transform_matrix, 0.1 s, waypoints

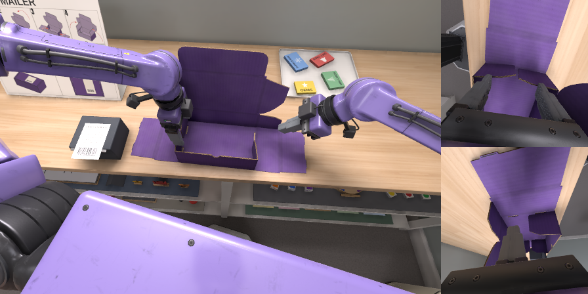R 465 -66 955, 1 59 -81, -99 -12 -10, 0. L 390 218 942, 1 -5 -100, 98 17 0, 81. Base. Head 17 63. Camera 108 16 1463, 44 13 -89, 29 -96 0
right matrix: 0.156 -0.988 0.011 0.465 -0.801 -0.120 0.586 -0.066 -0.577 -0.101 -0.810 0.955; gripper: 0.000
left matrix: -0.173 0.985 0.013 0.390 0.984 0.173 -0.048 0.218 -0.049 0.004 -0.999 0.942; gripper: 0.081
base: 0.000 0.000 0.000
head: 0.289 1.101

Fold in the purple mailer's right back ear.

right matrix: 0.169 -0.985 0.031 0.538 -0.732 -0.104 0.674 -0.070 -0.660 -0.136 -0.738 0.940
left matrix: -0.176 0.984 0.004 0.391 0.983 0.176 -0.049 0.221 -0.049 -0.004 -0.999 0.932
head: 0.288 1.095
